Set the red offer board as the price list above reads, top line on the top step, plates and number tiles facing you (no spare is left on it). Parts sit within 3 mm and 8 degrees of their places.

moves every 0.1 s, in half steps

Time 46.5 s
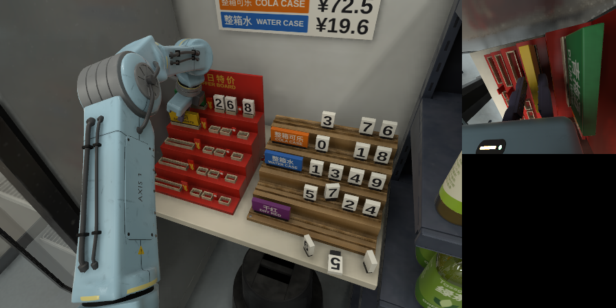C544 R453633434469594513540501592020e454560351

R500498500
R501494502
R501484502
R501476502
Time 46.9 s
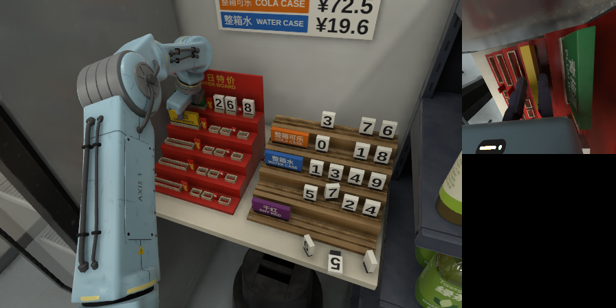C544 R453631434469594513540501592020e454559351

R502464499
R505454496
R515452490
R527460481
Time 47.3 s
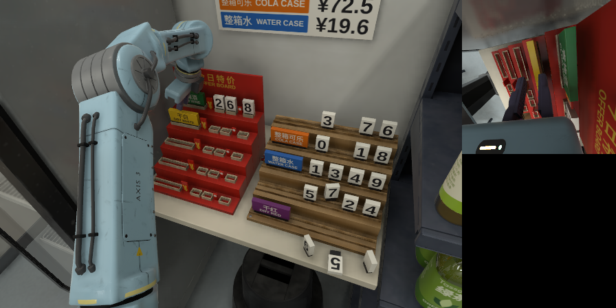C544 R456621432469594513540501592020e455555349

R546476468499500498500
R569490455499500496500
R586502444498500494500
R598512436497500493500
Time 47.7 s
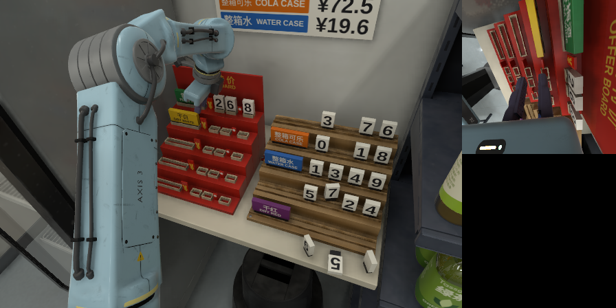C544 R472619422472595512540500592020e460547343

R597516434495500491500
R598518431494500489500
R600518431494500489500
R599518433497500491500
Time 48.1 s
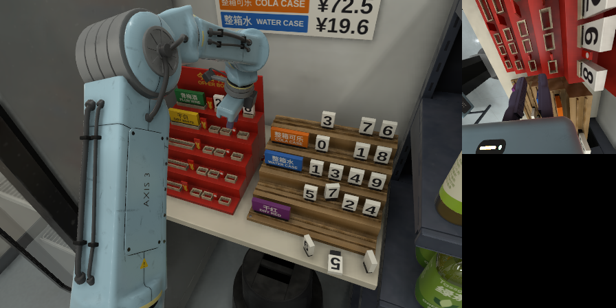C544 R493623407479597509540500592020e468541337

R601518432497500491500
R599516433495500491500
R599518433494500489500
R599518433494500489500
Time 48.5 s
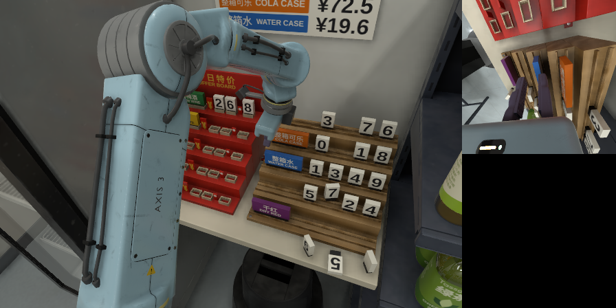C544 R515628392486599506540500592020e476539333

R599516433497500491500e533500492
R599518433497500491500e536504493
R598520431494502489500
R601518432494500489500
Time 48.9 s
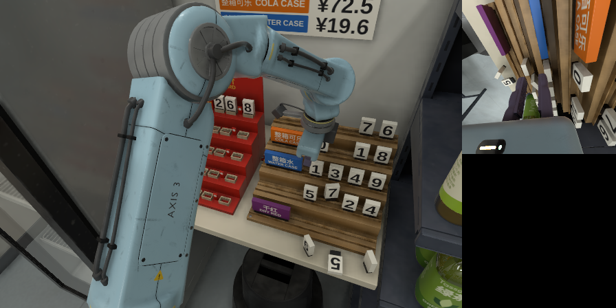C544 R537631377493600502540501592020e485539331

R599516433497500491500
R597518434497500491500
R591520436495500493500
R583524443498500494500
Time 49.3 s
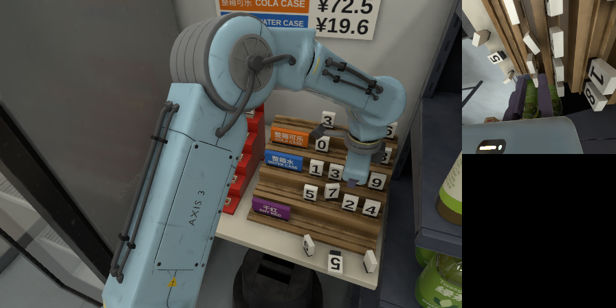C544 R558636363499600500540501592020e496542329

R565526457499500496500
R543526471
R524526485
R512524491
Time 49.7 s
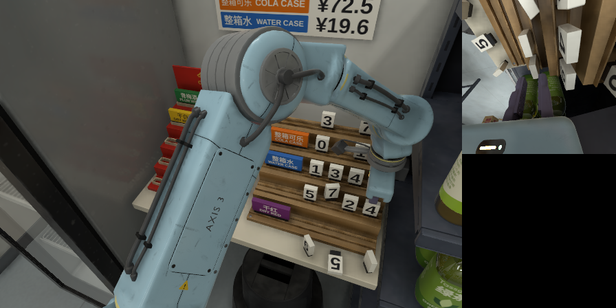C544 R567642357500600499540501592020e504546328

R505516496
hold
R500502500
hold
hold
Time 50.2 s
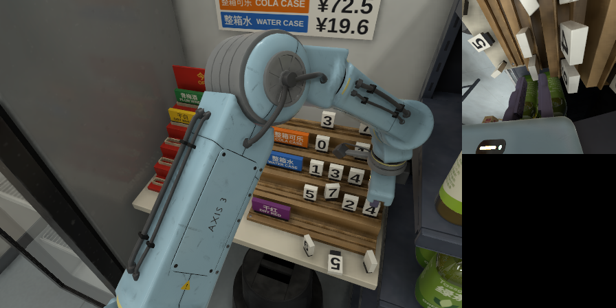C544 R567643357500600499540501592020e505547329

R500510500
R500520500
R500528500
R500530500
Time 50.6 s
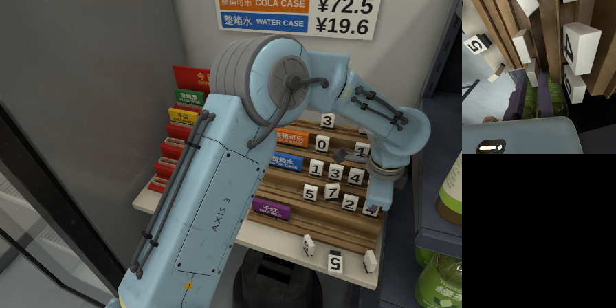C544 R567648356500600499540501592020e506549330

R499526496
R499516496500500500487
R497506497
hold
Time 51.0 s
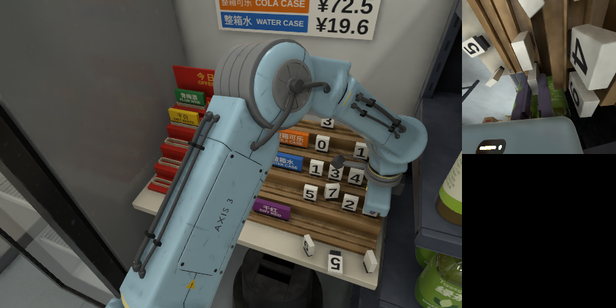C544 R567651356500600499540501592011e507550331

R500500500
hold
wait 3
R500496500
R500488500
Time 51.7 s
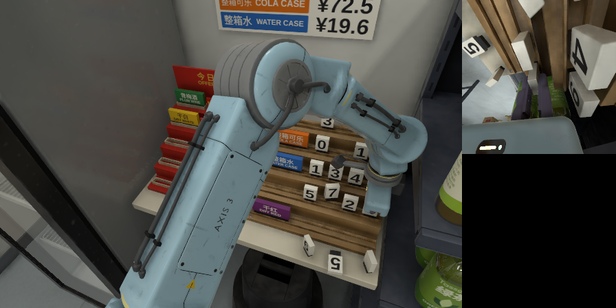C544 R567651356500600499540501592011e507550330

R500476500
R498460501
R494448502
R485440510
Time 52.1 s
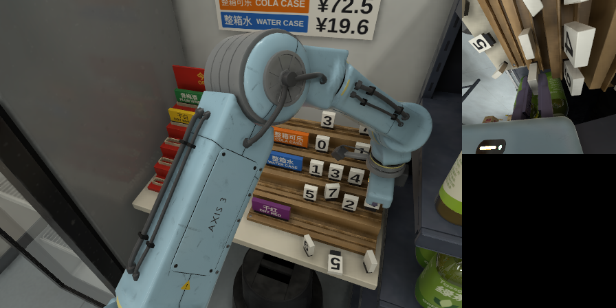C544 R566642356500600499540501592011e505546328

R468440518
R442444534
R419448547
R405456555
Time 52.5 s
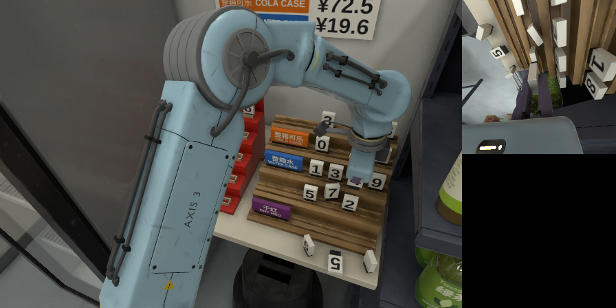C544 R554630363500600499540500592011e493539327

R400464557
R396470560500500500500
R396472564
R397478568
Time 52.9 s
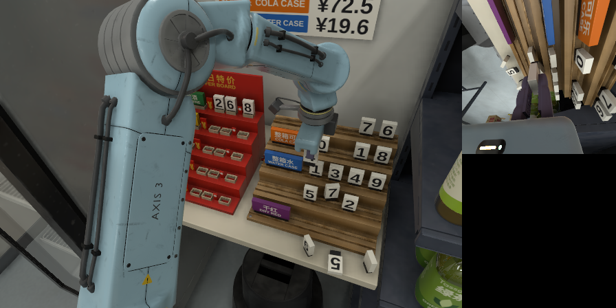C544 R532622376500600499540501592011e478534328

R399484572
R402490575
R403496577
R404502581
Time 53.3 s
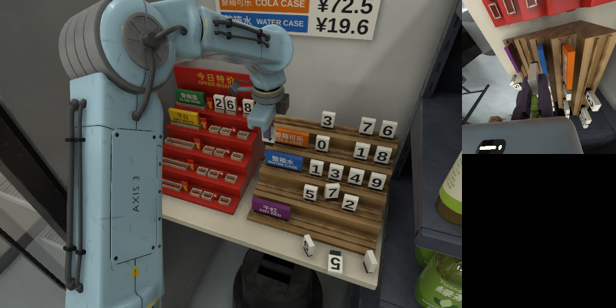C544 R509620393500600499540501592011e466536332

R409508581
R407514584
R409516583
R416518578
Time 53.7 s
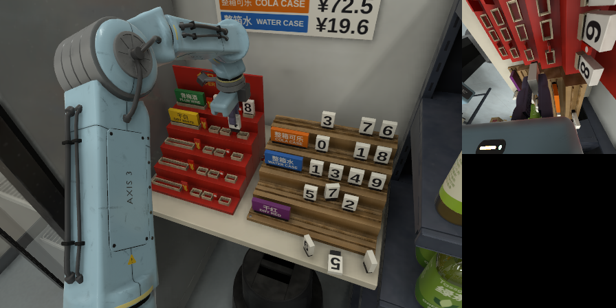C544 R489622411500600499540501592011e457545341

R427518568
R446518550
R466516534
R482518520
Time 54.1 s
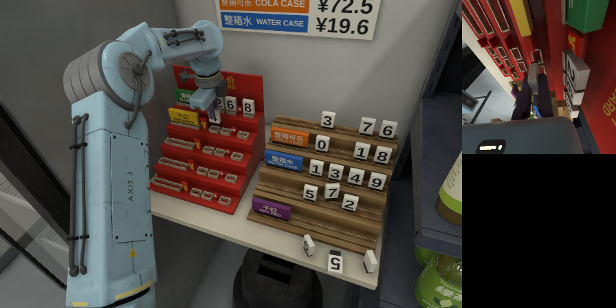C544 R477626423500600499540501592011e453555348

R490520508
R497512503
hold
hold
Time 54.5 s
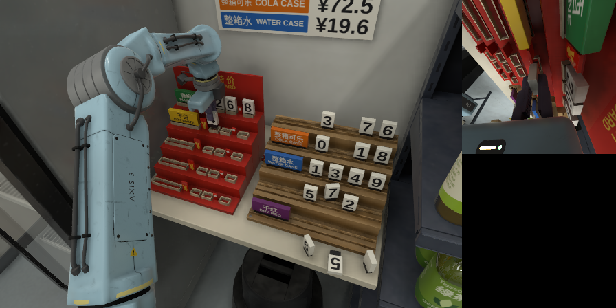C544 R476629424500600499540501592011e453556349

hold
R500504500
R500508500501500497500
R500514500
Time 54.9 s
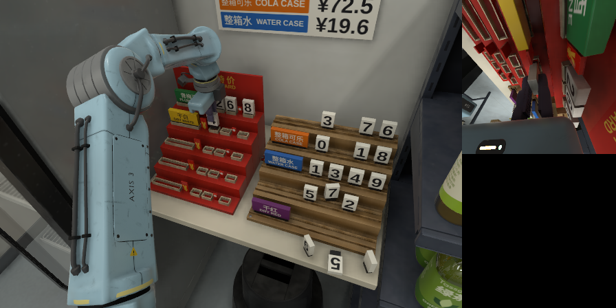C544 R476630424501600500540500592011e452557349

R500516500
R502516499
R502512499
R500506500
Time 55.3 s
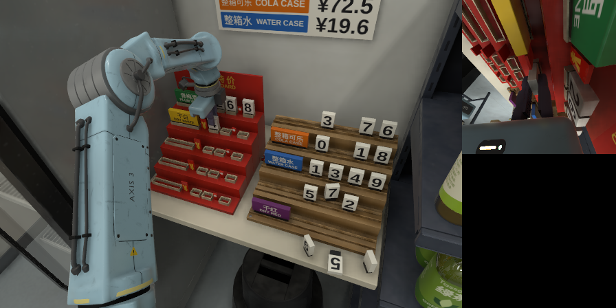C544 R476633424501600500540500592011e452558350

R500502500
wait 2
R500502500500500500510
R500502500500500500509
hold
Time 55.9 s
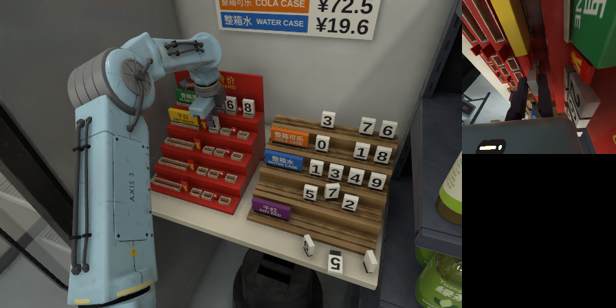C544 R476633424501600500540500592020e452558350

hold
R500496500
R501492502
R501484502
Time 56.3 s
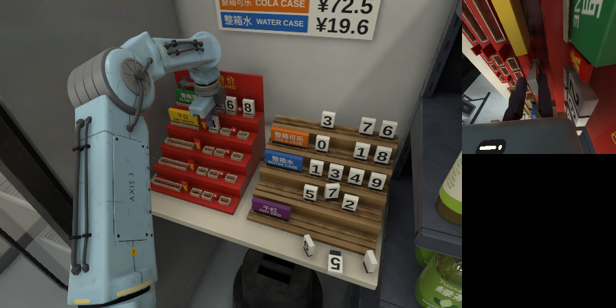C544 R476632424501600500540500592020e452557350

R501476502
R502464499
R503454497
R512452491
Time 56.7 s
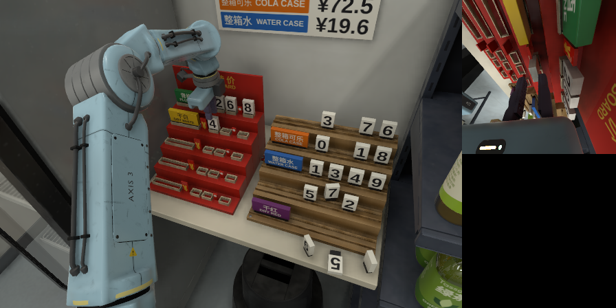C544 R476625424501600500540500592020e453555348

R523460481
R539478466
R554494450
R569510438
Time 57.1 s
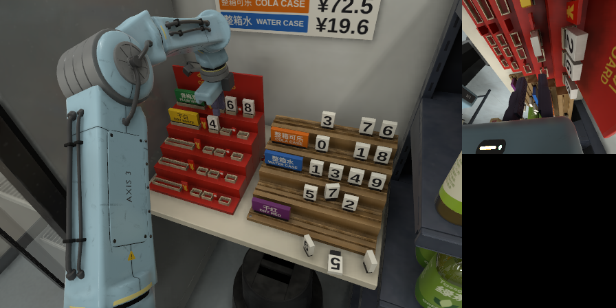C544 R484619417501600500540500592020e456548343

R582520427e524466474
R586528423
R586528421
R590528420498502501500
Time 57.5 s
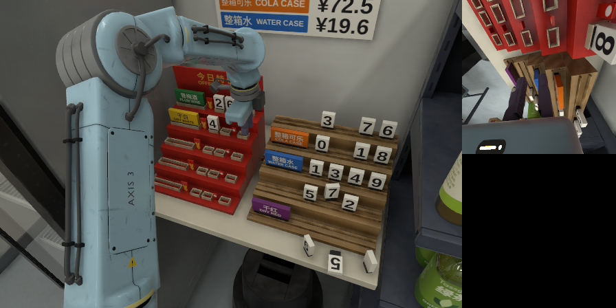C544 R503625400501600500540500592020e462541337

R588528420
R586530423
R586530423
R582530427
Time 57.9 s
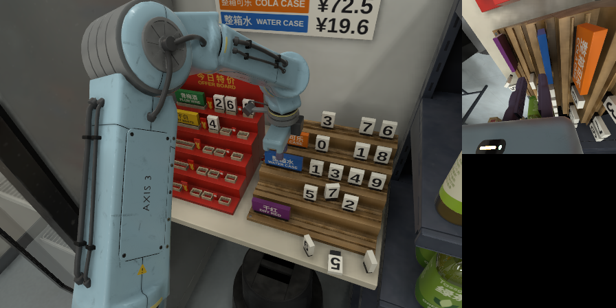C544 R522632382501600499541500591020e474538333

R570534435
R554536450
R537536467
R519530482
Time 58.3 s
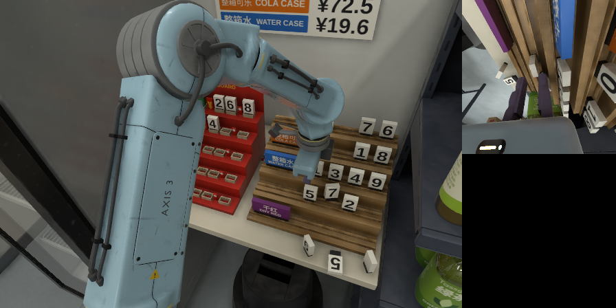C544 R534639371501600499541500591020e483539332

R506526493
R503518497
R502508499
hold
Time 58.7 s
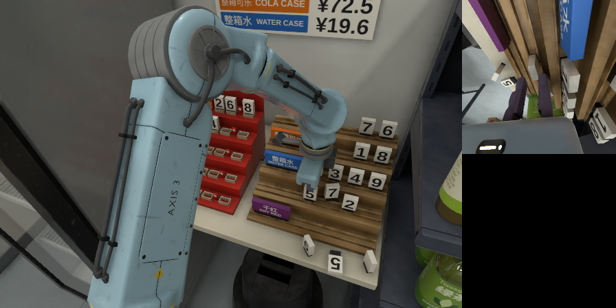C544 R536643370501600499540500591020e484541333

hold
R499508503
R499520503500498500500
R500528500
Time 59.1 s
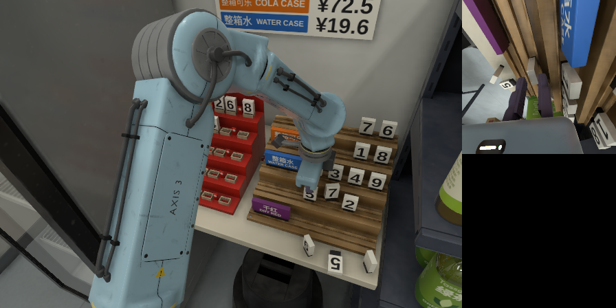C544 R535646371501600499540500592020e485542334

R501530497
R499526496
R496518495500500500487
hold
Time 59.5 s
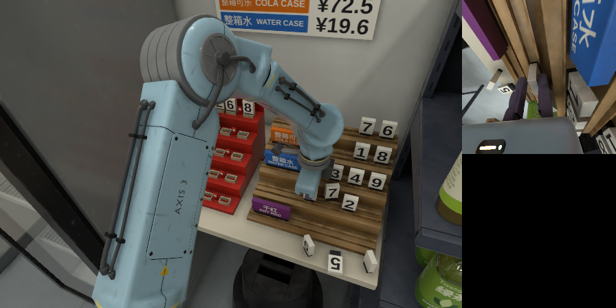C544 R535651370501600499540500592017e486544336

hold
hold
hold
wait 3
R500496500
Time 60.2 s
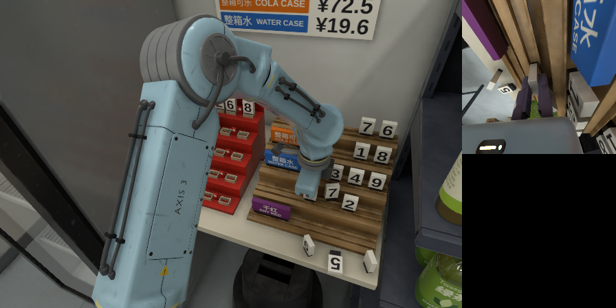C544 R535651370501600499540500592011e486544336

R500488500
R497478503
R483464511
R466452523
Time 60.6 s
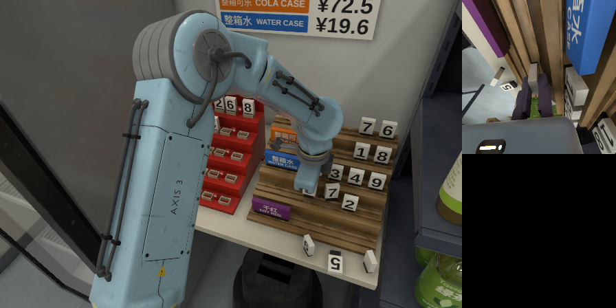C544 R534646371501600499540500592011e484541334

R444440538
R427434551
R417434559
R414438566
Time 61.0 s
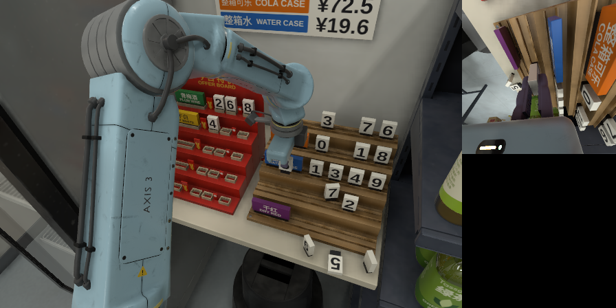C544 R519632381501600499540500592011e471536332

R411448576
R412460584
R417476593
R421488598501500502500
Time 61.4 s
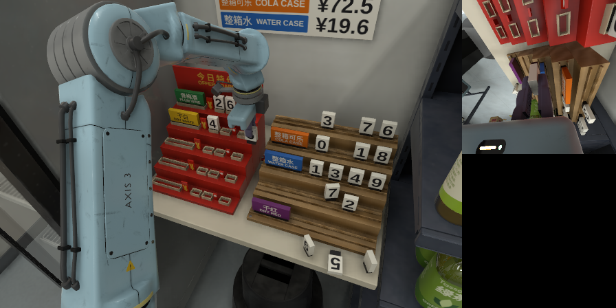C544 R499622399501600499540501592011e461539336

R429500595
R436510586
R454520564
R474524540
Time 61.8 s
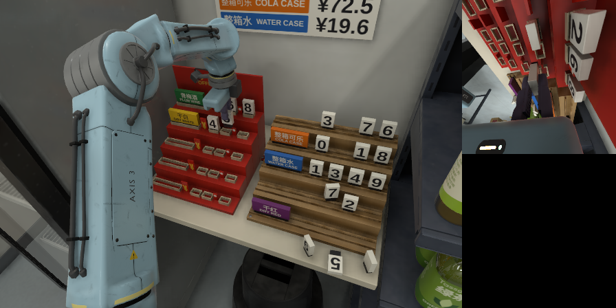C544 R486624418500600499540501592011e457551345

R488524519
R495524508
R499514503
hold
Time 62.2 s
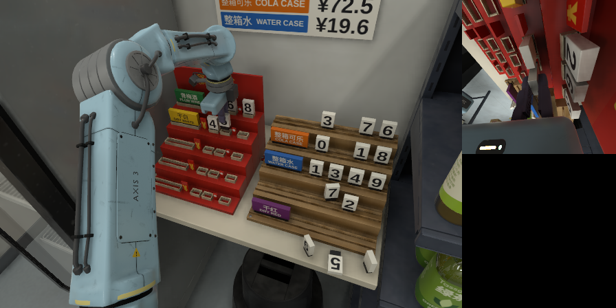C544 R484629420500600499540501592011e456554348

hold
R500504500
R500510500502500499500
R500514500
